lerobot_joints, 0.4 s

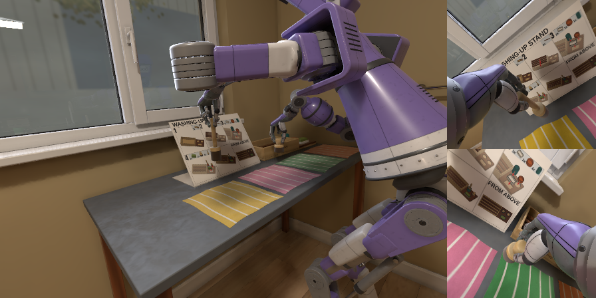R joints 44 28 -32 136 11 -103 43, 424 -119 122, 0 -1 -100, 100 0 0, 25, tips 15 24 125, 23 65 125, 7 65 125, -10 43 55. L joints 102 76 -68 133 61 -77 58, 454 253 252, 0 0 -100, -100 0 0, 11, tips 15 -31 124, 25 -57 125, 6 -57 125, -10 -43 56. Torso joints 420. Base. Camera -239 751 329, 77 -60 -21, -63 -77 -8
{"right_j1.pos": 43.9, "right_j2.pos": 28.3, "right_j3.pos": -32.4, "right_j4.pos": 135.9, "right_j5.pos": 11.2, "right_j6.pos": -103.4, "right_j7.pos": 43.1, "right_grip.pos": 26, "right_thumb_x.pos": 14.7, "right_thumb_y.pos": 24.3, "right_thumb_z.pos": 124.6, "right_index_x.pos": 23.4, "right_index_y.pos": 64.6, "right_index_z.pos": 124.8, "right_middle_x.pos": 6.8, "right_middle_y.pos": 64.7, "right_middle_z.pos": 125.3, "right_ring_x.pos": -10.0, "right_ring_y.pos": 43.3, "right_ring_z.pos": 55.5, "left_j1.pos": 101.8, "left_j2.pos": 76.1, "left_j3.pos": -67.8, "left_j4.pos": 133.1, "left_j5.pos": 61.4, "left_j6.pos": -77.0, "left_j7.pos": 57.8, "left_grip.pos": 11, "left_thumb_x.pos": 14.7, "left_thumb_y.pos": -31.0, "left_thumb_z.pos": 124.4, "left_index_x.pos": 24.7, "left_index_y.pos": -57.0, "left_index_z.pos": 125.3, "left_middle_x.pos": 6.0, "left_middle_y.pos": -56.7, "left_middle_z.pos": 125.4, "left_ring_x.pos": -10.0, "left_ring_y.pos": -43.2, "left_ring_z.pos": 55.8, "t1.pos": 420.0, "forward.pos": 0.0, "left.pos": 0.0, "turn_left.pos": 0.0}

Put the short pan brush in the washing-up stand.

{"right_j1.pos": 43.8, "right_j2.pos": 28.4, "right_j3.pos": -32.3, "right_j4.pos": 135.9, "right_j5.pos": 11.4, "right_j6.pos": -103.3, "right_j7.pos": 43.1, "right_grip.pos": 11, "right_thumb_x.pos": 15.7, "right_thumb_y.pos": 39.5, "right_thumb_z.pos": 121.3, "right_index_x.pos": 22.8, "right_index_y.pos": 59.7, "right_index_z.pos": 123.8, "right_middle_x.pos": 6.3, "right_middle_y.pos": 55.8, "right_middle_z.pos": 121.8, "right_ring_x.pos": -9.9, "right_ring_y.pos": 42.9, "right_ring_z.pos": 55.8, "left_j1.pos": 101.8, "left_j2.pos": 75.9, "left_j3.pos": -67.8, "left_j4.pos": 133.0, "left_j5.pos": 61.4, "left_j6.pos": -77.2, "left_j7.pos": 57.9, "left_grip.pos": 0, "left_thumb_x.pos": 17.7, "left_thumb_y.pos": -43.0, "left_thumb_z.pos": 120.4, "left_index_x.pos": 22.5, "left_index_y.pos": -48.2, "left_index_z.pos": 122.1, "left_middle_x.pos": 5.9, "left_middle_y.pos": -53.2, "left_middle_z.pos": 123.9, "left_ring_x.pos": -10.8, "left_ring_y.pos": -42.6, "left_ring_z.pos": 55.6, "t1.pos": 420.0, "forward.pos": 7.9, "left.pos": -39.2, "turn_left.pos": -3.8}
